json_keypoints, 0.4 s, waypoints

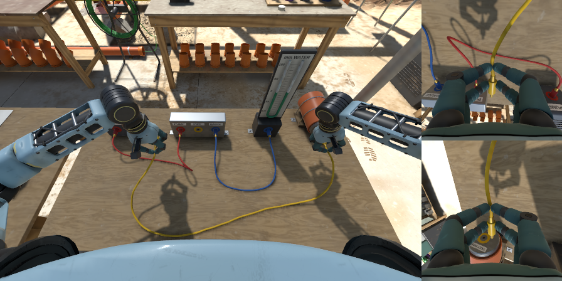R 445 -431 99, -1 -42 -91, 3 91 -42, 0, tips 18 -10 127, 19 6 126, -19 12 128, -19 -13 129. L 415 189 146, 8 -7 -99, -1 100 -7, 0, tips 19 9 127, 19 -7 127, -19 -11 129, -19 14 130. Base. Head 0 57. Camera 123 -1 644, 54 0 -84, 0 -100 0
{"right": {"points": [446.4, -381.0, 208.6, 444.6, -440.1, 103.7, 445.2, -421.7, 95.2], "thumb": [18.5, -10.2, 127.4], "index": [18.6, 6.3, 126.4], "middle": [-18.6, 11.6, 128.4], "ring": [-18.6, -12.8, 128.7]}, "left": {"points": [405.5, 198.0, 265.2, 414.9, 199.1, 145.2, 415.0, 179.2, 146.7], "thumb": [18.9, 9.0, 127.3], "index": [18.6, -6.7, 126.5], "middle": [-18.6, -10.7, 128.5], "ring": [-18.6, 13.6, 129.5]}, "base": [0.0, 0.0, 0.000], "head": [0.000, 1.001]}

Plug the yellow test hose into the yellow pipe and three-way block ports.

{"right": {"points": [461.2, -397.9, 181.0, 459.4, -468.4, 83.4, 460.1, -451.3, 73.1], "thumb": [18.3, 15.1, 110.7], "index": [18.6, -28.6, 96.6], "middle": [-18.6, -29.6, 94.5], "ring": [-18.6, 29.2, 94.7]}, "left": {"points": [431.7, 100.2, 203.2, 430.7, 74.4, 85.6, 431.3, 55.3, 91.5], "thumb": [18.9, -16.0, 110.3], "index": [18.6, 28.7, 96.6], "middle": [-18.6, 30.6, 93.9], "ring": [-18.6, -30.9, 94.0]}, "base": [-0.2, 0.0, 0.000]}
